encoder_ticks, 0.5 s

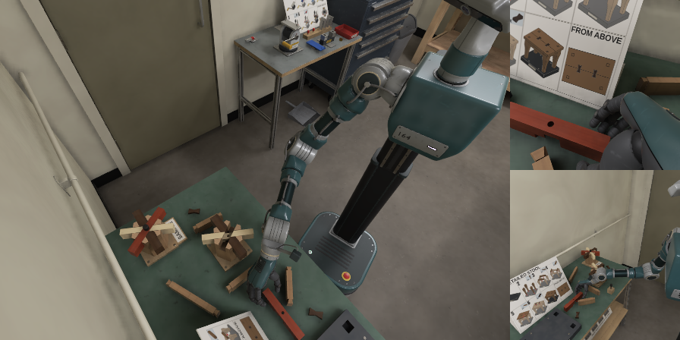R joints 14 24 -25 83 25 -41 45, 588 -119 30, 13 47 -87, 97 -26 0, 46, tips 15 16 124, 21 77 125, 4 77 125, -13 77 121, -27 80 109. Torso joints 809. Camera 814 -43 978, -51 -35 -79, -59 80 3
2206,2317,1764,2994,2333,1582,2565,46,15,16,124,21,77,125,4,77,125,-13,77,121,-27,80,109,809

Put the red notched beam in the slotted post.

2208,2314,1763,2990,2331,1585,2564,36,15,21,124,21,72,125,4,72,125,-13,72,121,-27,73,109,809
